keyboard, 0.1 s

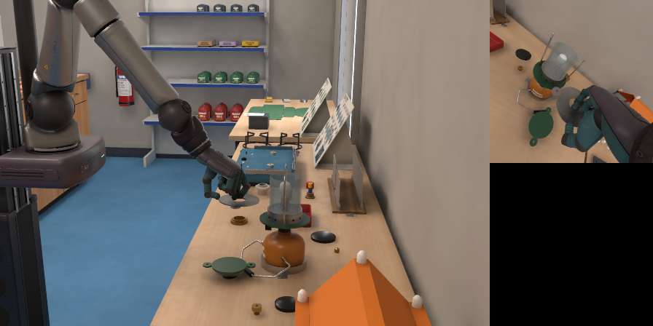R -44 430 1221, 0 100 0, 99 1 -10, 16, tips 16 25 107, 17 67 109, 6 45 65, -10 42 57, -22 41 52. Base. Camera 632, 0 27 96, 100 0 0

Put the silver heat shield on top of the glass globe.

> d2 r5 w3 x15
